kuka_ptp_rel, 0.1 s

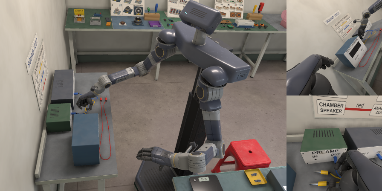R joints 71 38 -84 83 21 -50 71, 564 -312 82, 27 39 -88, 71 -70 -9, 13, tips 18 27 106, 18 66 108, 7 44 74, -10 40 66, -21 39 59. L joints 85 32 -49 98 88 -94 -61, 421 311 256, 27 -34 -90, -56 71 -44, 96, tips 15 12 123, 21 -106 124, 4 -106 125, -13 -107 122, -28 -104 102. Torso joints 682. Base. Camera 839 897 1198, -39 -68 -62, -89 44 9

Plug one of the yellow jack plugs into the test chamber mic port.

R: PTP_REL {A1 0.90, A2 1.00, A3 -2.14, A4 -0.02, A5 2.15, A6 2.13, A7 -3.88}
R: GRIP(12.5)
